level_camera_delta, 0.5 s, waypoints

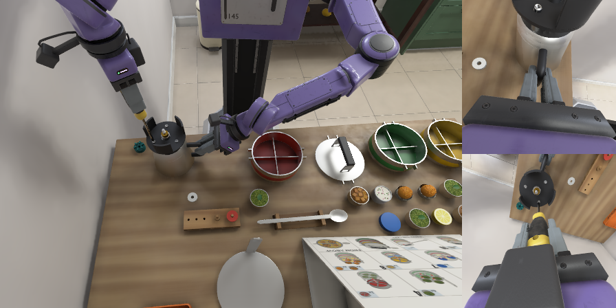R -196 383 349, 0 100 0, 55 0 -83, 33. L -82 613 373, -77 64 -4, -6 0 100, 14. Base. Camera 674, 1 87 50, 100 -1 0

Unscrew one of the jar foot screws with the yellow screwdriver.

R498500500500657500467 L499500500500500500486
